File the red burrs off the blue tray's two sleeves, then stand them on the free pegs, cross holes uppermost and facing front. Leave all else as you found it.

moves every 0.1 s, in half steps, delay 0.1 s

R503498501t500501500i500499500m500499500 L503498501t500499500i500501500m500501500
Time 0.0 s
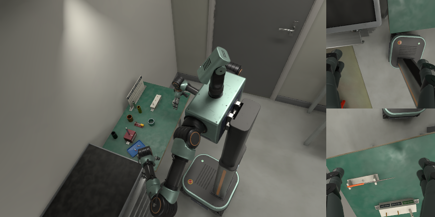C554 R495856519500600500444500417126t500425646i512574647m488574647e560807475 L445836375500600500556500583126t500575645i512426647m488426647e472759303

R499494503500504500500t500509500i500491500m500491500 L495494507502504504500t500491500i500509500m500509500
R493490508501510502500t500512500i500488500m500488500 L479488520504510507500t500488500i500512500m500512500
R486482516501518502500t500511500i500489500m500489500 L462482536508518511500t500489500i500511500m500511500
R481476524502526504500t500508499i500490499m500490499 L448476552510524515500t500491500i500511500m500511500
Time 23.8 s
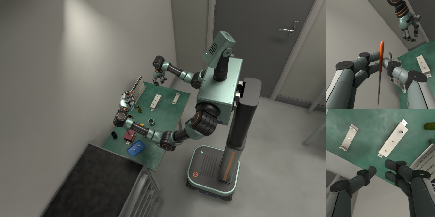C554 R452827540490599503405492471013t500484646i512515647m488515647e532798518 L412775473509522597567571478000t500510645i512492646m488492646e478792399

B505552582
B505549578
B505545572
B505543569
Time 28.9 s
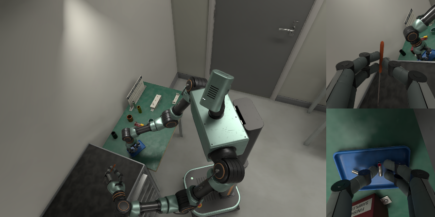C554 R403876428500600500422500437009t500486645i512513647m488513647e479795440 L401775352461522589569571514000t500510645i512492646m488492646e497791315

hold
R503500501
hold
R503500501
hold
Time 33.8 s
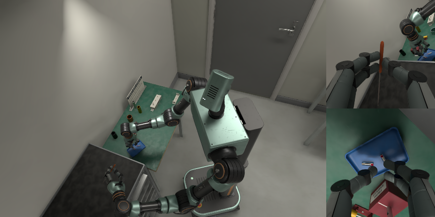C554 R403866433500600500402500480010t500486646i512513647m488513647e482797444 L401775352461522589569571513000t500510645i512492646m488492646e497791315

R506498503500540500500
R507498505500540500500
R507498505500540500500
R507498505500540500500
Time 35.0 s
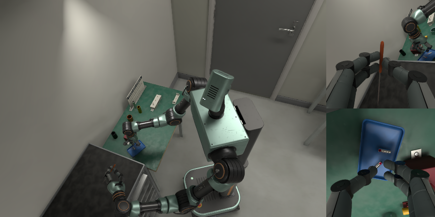C554 R406866435500600500419500558010t500486646i512513647m488513647e485799446 L401775352461522589569571514000t500510645i512492646m488492646e497791315

R508498503500540500500
R508498503500540500500
R509498504500538500500
R507498505500538500500
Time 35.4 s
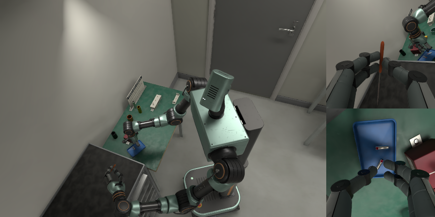C554 R408866436500600500442500581010t500486646i512513647m488513647e486800447 L401775352461522589569571514000t500510645i512493646m488492646e497791315

R506496503500540500500
R508496503500540500500
R508498503501540502500
R508500503501536502500
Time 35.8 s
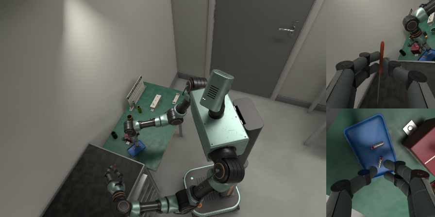C554 R409866436500600501467500594010t500486646i512513647m488513647e488800448 L401775352461522589569571514000t500510645i512493646m488492646e497791315

R508510503500530500500
R505522502500524500500
R504534503500514500500
R503534501500506500500
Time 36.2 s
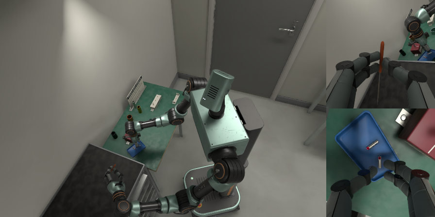C554 R410870437500600501484499599010t500486646i512513647m488513647e488800447 L401775352461522589569571514000t500510645i512493646m488492646e497791315

R503520501
R502504499
R502498499
hold
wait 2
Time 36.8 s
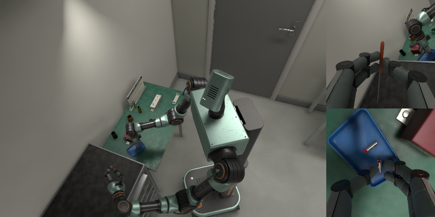C554 R410873437500600501485499599010t500486646i512513647m488513647e488800447 L401775352461522589569571514000t500510645i512493646m488492646e497791315

R502500499498502501500
R502504499498504501500
R503508501498504501500
R503508501
R503508501
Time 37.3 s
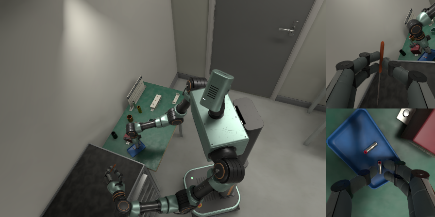C554 R410875437500600499487500599010t500486646i512513647m488513647e488800447 L401775352461522589569571514000t500510645i512493646m488492646e497791315

R502508499
R500506500
hold
R503500501
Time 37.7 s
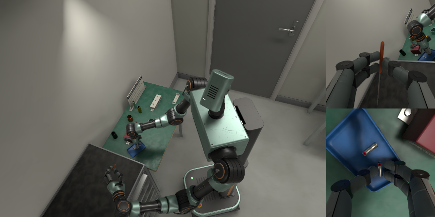C554 R410877437500600499487500599010t500486646i512513647m488513647e487800447 L401775352461522589569571514000t500510645i512493646m488492646e497791315

hold
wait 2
R502500499
hold
R503502501
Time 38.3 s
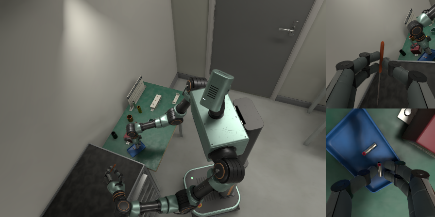C554 R410877437500600500487500599010t500486646i512513647m488513647e487800447 L401775352461522589569571514000t500510645i512493646m488492646e497791315

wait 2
R503500501
R503498501t500504500i500496500m500496500
Rt500505500i500495500m500495500
Rt500505500i500495500m500495500
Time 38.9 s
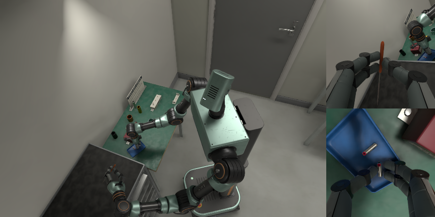C554 R410877437500600499487501599007t500487646i512512647m488511647e487800447 L401775352461522589569571514000t500510645i512493646m488492646e497791315

Ri500495500m500495500
Rt500502499i500498499m500498499
Rt500503499
hold
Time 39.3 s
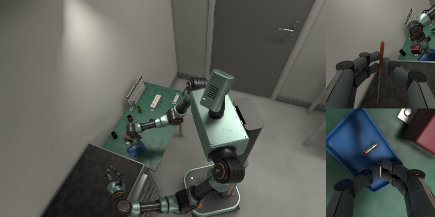C554 R410877437500600499487500599003t500489646i512509647m488509647e487800447 L401775352461522589569571514000t500510645i512493646m488492646e497791315

R502498499
R502496499500502500500
R500496496502510499500
R500496491502518499500
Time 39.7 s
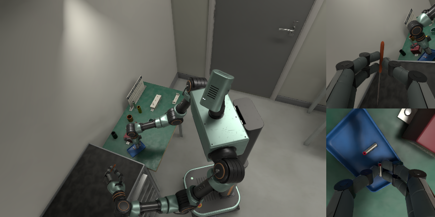C554 R410877437500600500488500599002t500490646i512509647m488509647e487800447 L401775352461522589569571514000t500510645i512493646m488492646e497791315

R498496483500526500500
R496498480500532500500 Li500511495m500512495
R495498482501532502500
R496498488501524502500
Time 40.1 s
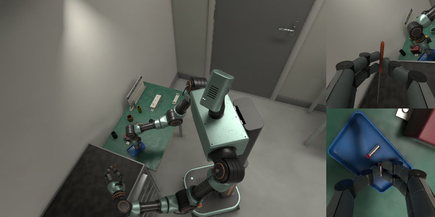C554 R409877434501600500505500600002t500490646i512509647m488509647e486799445 L401775352461522589569571514000t500510645i512493646m488492646e497791315

R499498494500514500500
R501498497
Rt500501500i500499500m500499500
R503496501t500499500i500501500m500501500
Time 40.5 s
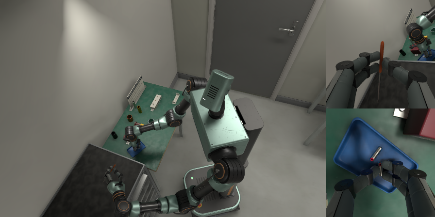C554 R408876432500600500516500599002t500490646i512509647m488509647e485799443 L401775352461522589569571514000t500510645i512493646m488492646e497791315

R503490501t500497500i500503500m500502500
R503484501t500496500i500504500m500504500
R503476501t500495500i500504500m500504500
R503470501
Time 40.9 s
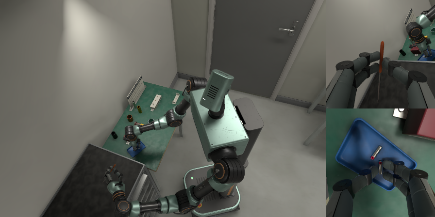C554 R408874432500600500516500599009t500486646i512513647m488512647e486799444 L401775352461522589569571514000t500510645i512493646m488492646e497791315

R503472501
R502476499
R500484500
hold
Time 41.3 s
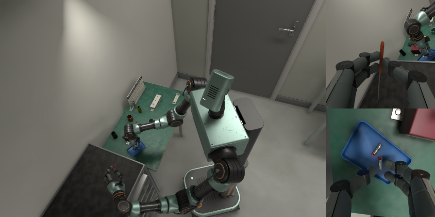C554 R408869432500600500516500599012t500484646i512514647m488514647e487800444 L401775352461522589569571514000t500510645i512493646m488492646e497791315

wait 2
Rm500501500
Rt500492503i500509503m500509503
Rt500476505i500528505m500528505
Rt500453503i500548503m500547503
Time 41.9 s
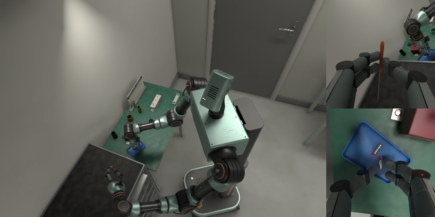C554 R408869432500600500516500599028t500477649i512522649m488522649e486800444 L401775352461522589569571514000t500510645i512493646m488492646e497791315

Rt500451498i500550498m500550498
Rt500461495i500537495m500537495
Rt500481495m500520495
Rt500492497
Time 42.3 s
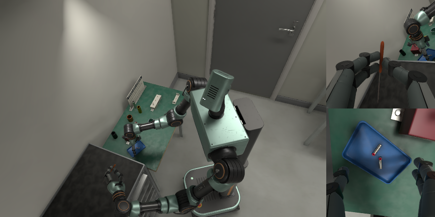C554 R408869432500600500516500599126t500427647i512571648m488571648e486800444 L401775352461522589569571514000t500510645i512493646m488492646e497791315

hold
Rt500503499i500497499m500497499
Rt500511499i500489499m500488499
Rt500511500m500489500
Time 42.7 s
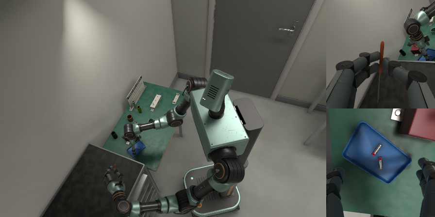C554 R408869432500600500516500599122t500430646i512569647m488569647e486800444 L401775352461522589569571514000t500510645i512493646m488492646e497791315

Rt500510499i500490499m500489499
Rt500508500i500489500m500489500
R503496501500502500500i500488500m500488500
Rt500506500i500487500m500488500
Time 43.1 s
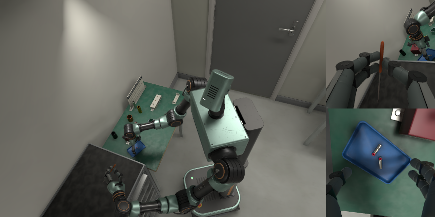C554 R408869432500600500516500599096t500441646i512555647m488554647e486800444 L401775352461522589569571514000t500510645i512493646m488492646e497791315

Rt500506500i500488499m500488498
Rt500507500i500488494m500488494
Rt500508500i500487489m500487488
Rt500508500i500487486m500487486
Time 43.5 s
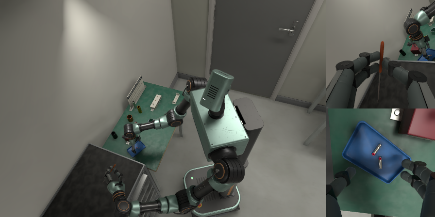C554 R408869432500600500517500599073t500449646i512539642m488539641e486800444 L401775352461522589569571514000t500510645i512493646m488492646e497791315

R501496502t500509496i500489489m500489489
Rt500509492i500490494m500490495
R500496500500502500500t500510489i500491498m500491498
Rt500512487i500487500m500488500
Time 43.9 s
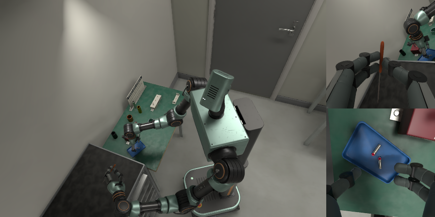C554 R408869432501600500517500598048t500461639i512526631m488526631e486800444 L401775352461522589569571514000t500510645i512493646m488492646e497791315

Rt500511491i500489500m500489500
Rt500509495i500494500m500495500
Rt500506498i500496499m500496499
Rt500505499
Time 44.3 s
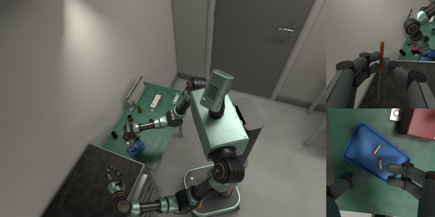C554 R408869432501600500518500598027t500472630i512517631m488517631e486799444 L401775352461522589569571514000t500510645i512493646m488492646e497791315

Rt500508500m500498500
Rt500507500i500499500
R503500501498502501500t500506500
Rt500505500
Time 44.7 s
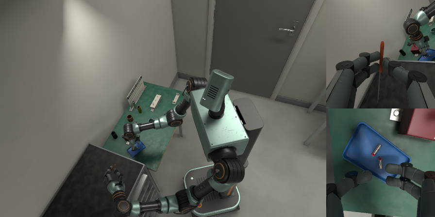C554 R408869432500600500518500598018t500480630i512515631m488515631e486800444 L401775352461522589569571514000t500510645i512493646m488492646e497791315

Rt500501499i500499499m500499499
R501498502t500500499
Rt500500499i500499500m500499500
R502500499t500501500
R502500499
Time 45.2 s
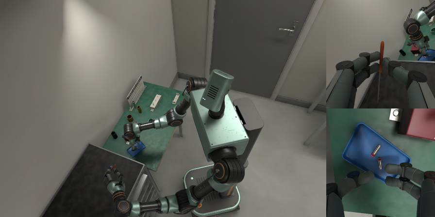C554 R408869432500600500519500598015t500482629i512514630m488514630e486800445 L401775352461522589569571514000t500510645i512493646m488492646e497791315

Rt500502500i500501500m500501500
hold
R503498501
hold
R503500501 Li500510496m500512494
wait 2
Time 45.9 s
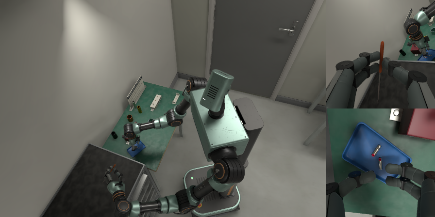C554 R408870432500600500519500598014t500484629i512515630m488515630e486800445 L401775352461522589569571514000t500510645i512492646m488492646e497791315

hold
hold
hold
R503502501
R503516501
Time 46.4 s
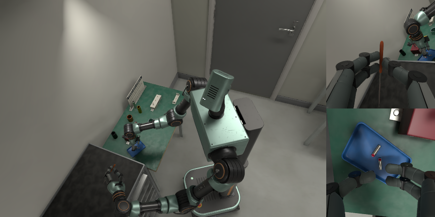C554 R408870432500600500519500598014t500484629i512515630m488515630e486800445 L401775352461522589569571514000t500510645i512492646m488493646e497791315

R502530499
R502536499
R502534499
R503522501
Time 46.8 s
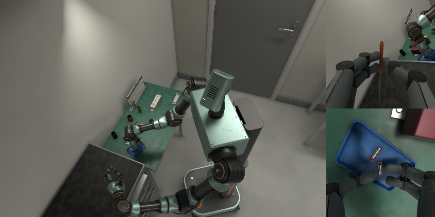C554 R408877432501600500519500598014t500484629i512515630m488515630e484799444 L401775352461522589569571514000t500510645i512492646m488493646e497791315

hold
hold
hold
hold
R502500499
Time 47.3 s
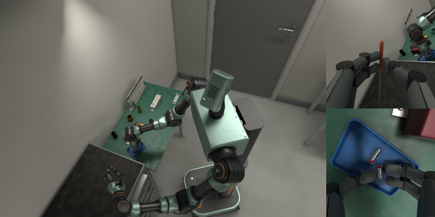C554 R408878432500600500519500598014t500484629i512515630m488515630e484799444 L401775352461522589569571514000t500510645i512492646m488493646e497791315

R503506501503500501500
R503508501
R503510501
R502508499
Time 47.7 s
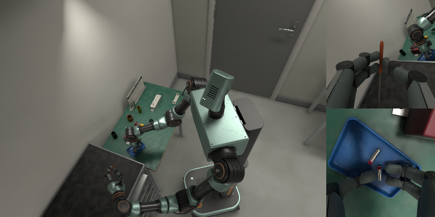C554 R408880432500600501519499598014t500484629i512515630m488515630e484798443 L401775352461522589569571514000t500510645i512492646m488493646e497791315

R502508499
R503506501
R503504501
Rt500500501
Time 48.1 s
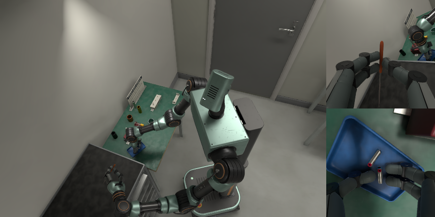C554 R408881432500600501519499598014t500484629i512515630m488515630e483798443 L401775352461522589569571514000t500510645i512492646m488493646e497791315

Ri500500501
Rm500500501
Rt500500501 Li500512495m500511495
R503502501500502500500
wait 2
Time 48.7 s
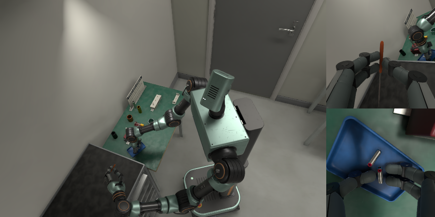C554 R408881432500600501519499598014t500484629i512515631m488515631e483798443 L402775352461521589569571514000t500510645i512492646m488492646e497791315

R503498501
R503494501t500504500i500496500m500496500
R503494501t500505500i500495500m500495500
Ri500495500m500495500
Rt500504500i500495500m500495500
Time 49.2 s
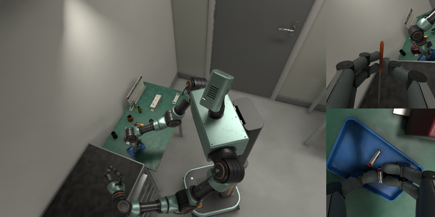C554 R408881432500600501519499598006t500488629i512511631m488511631e484798443 L401775352461522589569571514000t500510645i512492646m488492646e497791315

Rt500503500i500495500m500495500
Rt500499500i500499500m500499500
Rt500501498i500498498m500498498
Rt500502498
Rt500504497i500497498m500497498
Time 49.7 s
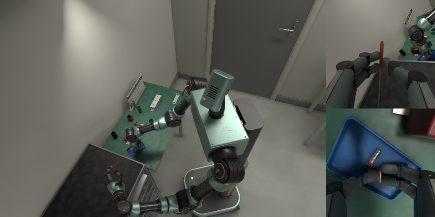C554 R408881432500600501519499598003t500488629i512509631m488509631e484798443 L401775352461522589569571514000t500510645i512492646m488492646e497791315

Rt500504498
R503496501
R503490501
R503484501t500505498i500496499m500496499
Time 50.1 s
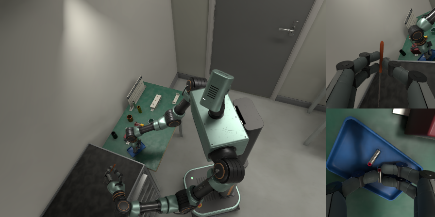C554 R408881432500600501519499598003t500489629i512509630m488509630e484798443 L401775352461522589569571514000t500510645i512492646m488492646e497791315

R502472499
R500460500t500506497i500496498m500496498
R491438500497502504500t500507496i500495497m500495497
R480424497496506509500
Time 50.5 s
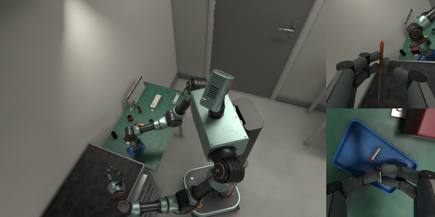C554 R408874432500600501520499598002t500489630i512509631m488509631e486799444 L401775352461522589569571514000t500510645i512492646m488492646e497791315

R457416491492512515500
R439416487488516520500
R428412484484518525500
R432414479482518525500
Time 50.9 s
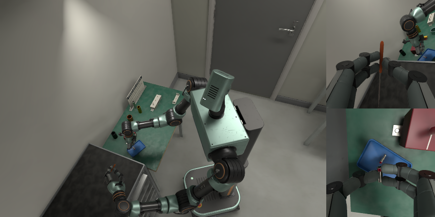C554 R397857430488599494528509596002t500489630i512509631m488509631e483798446 L401775352461522589569571514000t500510645i512492646m488492646e497791315

R435412475480518526500
R439412471479518525500
R444408466475518522500
R448408462473518521500
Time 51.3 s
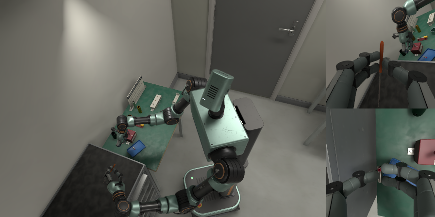C554 R385842425471594485536526590002t500489630i512509631m488509631e480796446 L401775352461522589569571513000t500510645i512492646m488492646e497791315

R452410455469516519500
R455412449468514517500
R461418444466514513500
R466420436463514511500
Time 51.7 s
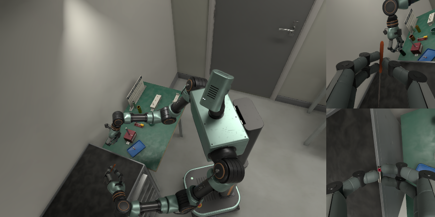C554 R373821414455584468541551576002t500489630i512509631m488509631e475793445 L401775352461522589569571514000t500510645i512492646m488492646e497791315

R473430428462510504500
R479438425460508501500
R484450423461508498500
R490460417461506494500
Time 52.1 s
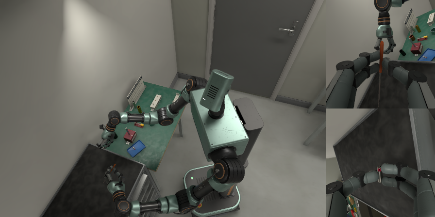C554 R367807399450571450545570555002t500489630i512509631m488509631e471789440 L401775352461522589569571514000t500510645i512492646m488492646e498791315

R495470412463504490500
R500478410463504486500
R507490406464502483500
R512496403465500480500
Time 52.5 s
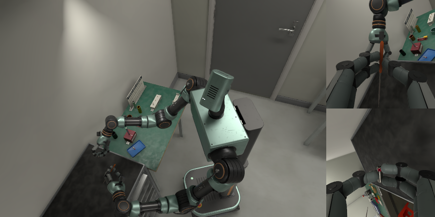C554 R366802380454560434554578533002t500489630i512509631m488509631e469786432 L401775352461522589569571514000t500510645i512492646m488492646e498791315

R519504402468500478500
R524508404470500477500
R525510419476498481500
R523508440484498486500
